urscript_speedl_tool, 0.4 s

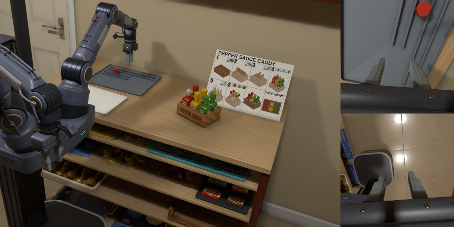R -309 720 893, 0 100 0, -39 0 -92, 40. L -181 843 2023, 0 100 -1, 23 1 97, 46. Base. Camera 962, 4 50 86, 100 -7 0

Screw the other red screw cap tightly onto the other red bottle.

speedl(in_tool([-0.001, 0.000, 0.000, 0.00, 0.00, 0.00]), a=5) # right
rq_move(162) # right
speedl(in_tool([0.134, 0.058, 0.018, 0.00, 0.00, -1.30]), a=5) # left
rq_move(148) # left
set_base([0.000, 0.000, 0.000])
